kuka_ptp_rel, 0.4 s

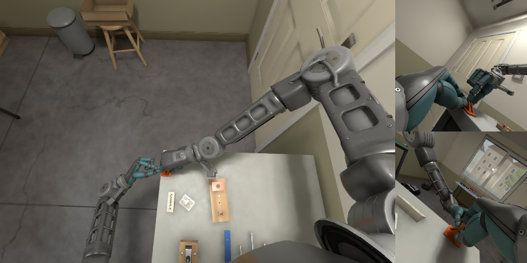R joints 76 39 -126 114 142 16 -74, 373 13 29, 13 35 -93, 32 87 37, 2, tips 16 34 124, 16 58 125, 7 45 63, -10 43 56. L joints 13 18 -33 56 138 -80 -58, 391 42 16, -50 -86 -3, -76 46 -46, 0, tips 15 -40 125, 17 -49 125, 6 -43 71, -10 -41 63. Torso joints 371. Base. Camera 209 -29 729, 32 -18 -93, -50 -87 0

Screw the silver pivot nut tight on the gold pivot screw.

R: PTP_REL {A1 0.00, A2 0.30, A3 0.08, A4 -0.04, A5 -0.19, A6 -0.29, A7 0.03}
R: GRIP(0.0)
L: PTP_REL {A1 2.78, A2 16.31, A3 -14.72, A4 21.81, A5 -10.65, A6 25.84, A7 50.82}
L: SET_thumb({thumb_x 0.5, thumb_y 3.4, thumb_z 1.2})
L: SET_index({index_x -0.6, index_y -5.9, index_z 2.5})
L: SET_middle({middle_x 0.0, middle_y 0.0, middle_z 0.7})
L: SET_ring({ring_x 0.0, ring_y 1.0, ring_z 2.4})
